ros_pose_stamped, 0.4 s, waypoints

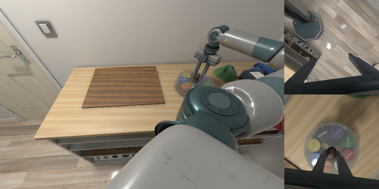R 178 -736 111, 0 0 -100, -97 25 0, 34. L 379 422 273, 0 0 -100, 0 100 0, 128. Base. Head -51 49. Camera 101 -62 573, 42 -51 -75, -77 -64 0
right_pose: {position: {x: 0.1776, y: -0.7358, z: 0.1105}, orientation: {x: 0.614, y: -0.789, z: 0.001, w: 0.000}}
right_gripper: {position: 0.0340}
left_pose: {position: {x: 0.3787, y: 0.4220, z: 0.2730}, orientation: {x: 0.001, y: -1.000, z: 0.000, w: 0.001}}
left_gripper: {position: 0.1280}
base: {forward: 0.0000, left: 0.0000, turn_left: 0.000}
head: {pan: -0.881, tilt: 0.848}

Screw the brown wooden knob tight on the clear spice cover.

right_pose: {position: {x: 0.1776, y: -0.7343, z: 0.1104}, orientation: {x: 0.145, y: -0.989, z: 0.000, w: 0.001}}
right_gripper: {position: 0.0242}
left_pose: {position: {x: 0.3787, y: 0.4221, z: 0.2726}, orientation: {x: 0.001, y: -1.000, z: 0.000, w: 0.000}}
